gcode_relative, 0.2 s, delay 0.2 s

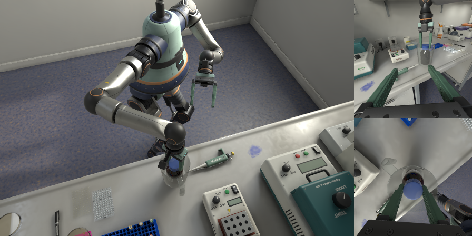R 374 -502 1036, 0 -2 -100, -100 10 0, 46. L 359 -218 1085, 33 -90 -29, -94 -35 0, 80. Camera 551 -821 1891, -26 50 -83, 89 46 0

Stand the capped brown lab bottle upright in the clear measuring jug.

T1 G91 G1 X-0.2 Y-0.1 Z-1.0 A0.0 B0.0 C0.0 S61.6
